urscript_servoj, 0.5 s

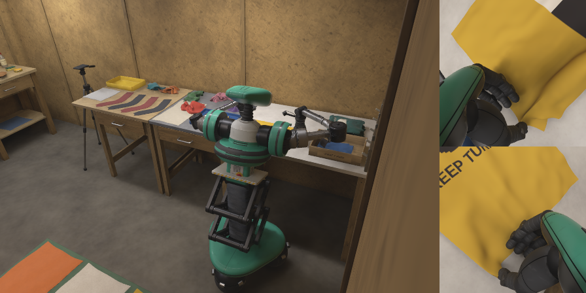R joints 114 64 -98 121 87 -82 49, 442 -197 34, -47 -6 -88, 87 13 -48, 29, tips 15 25 124, 21 69 125, 4 69 125, -13 69 122, -28 71 109. L joints 70 53 -48 119 69 -102 42, 460 183 36, -42 10 -90, -88 19 43, 29, tips 15 -25 124, 21 -69 125, 4 -69 125, -13 -69 122, -27 -71 109. Torso joints 141. Base. Camera -1395 -652 1164, 74 42 -53, 46 -89 -5
servoj([1.9957, 1.1149, -1.7152, 2.1047, 1.5222, -1.4266, 0.8535]) # right
rq_move(178) # right
set_thumb([0.015, 0.025, 0.124]) # right
set_index([0.021, 0.069, 0.125]) # right
set_middle([0.004, 0.069, 0.125]) # right
set_ring([-0.013, 0.069, 0.122]) # right
set_little([-0.028, 0.071, 0.109]) # right
servoj([1.2233, 0.9186, -0.8398, 2.0737, 1.1971, -1.7810, 0.7251]) # left
rq_move(177) # left
set_thumb([0.015, -0.025, 0.124]) # left
set_index([0.021, -0.069, 0.125]) # left
set_middle([0.004, -0.069, 0.125]) # left
set_ring([-0.013, -0.069, 0.122]) # left
set_little([-0.027, -0.071, 0.109]) # left
set_torso([0.141])
set_base([0.000, 0.000, 0.0000])

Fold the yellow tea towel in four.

servoj([2.0522, 1.1849, -1.6445, 2.2035, 1.4614, -1.4181, 0.9226]) # right
rq_move(130) # right
set_thumb([0.015, 0.016, 0.124]) # right
set_index([0.021, 0.078, 0.125]) # right
set_middle([0.004, 0.078, 0.125]) # right
set_ring([-0.013, 0.078, 0.122]) # right
set_little([-0.028, 0.080, 0.109]) # right
servoj([1.2530, 0.9538, -0.7631, 2.1419, 1.1969, -1.7540, 0.7575]) # left
rq_move(130) # left
set_thumb([0.015, -0.016, 0.124]) # left
set_index([0.021, -0.078, 0.125]) # left
set_middle([0.004, -0.078, 0.125]) # left
set_ring([-0.013, -0.078, 0.122]) # left
set_little([-0.027, -0.080, 0.109]) # left
set_base([0.000, 0.000, 0.0002])
